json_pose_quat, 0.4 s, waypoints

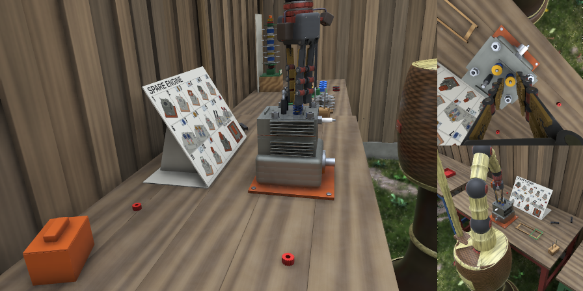R 478 289 225, 0 0 -100, -71 70 0, 27. Base. Camera 405 1088 381, 31 -89 -33, -95 -31 -7
{"arm": {"position": [0.478, 0.289, 0.225], "rotation": [0.001, 0.385, -0.923, 0.001], "gripper": 0.027}, "base": [0.000, 0.000, 0.000]}

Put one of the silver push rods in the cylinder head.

{"arm": {"position": [0.478, 0.251, 0.270], "rotation": [0.003, 0.380, -0.925, 0.001], "gripper": 0.022}, "base": [0.000, -0.001, -0.001]}
